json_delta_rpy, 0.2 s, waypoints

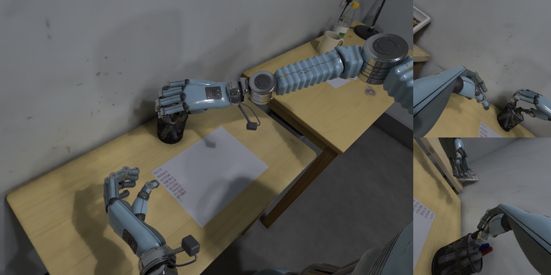R 690 76 132, 51 8 -86, 36 89 30, 34, tips 16 64 127, 25 114 127, 6 115 127, -11 115 123, -28 117 107. L 561 268 147, 39 -88 -27, -92 -40 -2, 30, tips 16 -66 127, 25 -113 128, 7 -112 127, -11 -113 123, -27 -115 106. Camera 320 438 665, 36 -54 -76, -68 -71 18

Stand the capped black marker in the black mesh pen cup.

{"right": {"position": {"x": -7.4, "y": -3.4, "z": 25.6}, "thumb": {"thumb_x": -0.6, "thumb_y": -1.0, "thumb_z": 0.7}, "index": {"index_x": 0.0, "index_y": -0.1, "index_z": 0.1}, "middle": {"middle_x": 0.0, "middle_y": 0.6, "middle_z": -0.5}, "ring": {"ring_x": 0.0, "ring_y": -0.1, "ring_z": -0.1}, "little": {"little_x": 0.1, "little_y": -0.3, "little_z": -0.3}}, "left": {"position": {"x": -0.1, "y": 0.0, "z": 0.2}, "grip": 0.27, "thumb": {"thumb_x": 0.1, "thumb_y": 0.0, "thumb_z": 0.0}, "index": {"index_x": -0.1, "index_y": -0.6, "index_z": 0.2}, "middle": {"middle_x": 0.0, "middle_y": 0.2, "middle_z": 0.0}, "ring": {"ring_x": 0.0, "ring_y": -0.2, "ring_z": 0.0}, "little": {"little_x": 0.3, "little_y": 0.0, "little_z": 0.8}}}
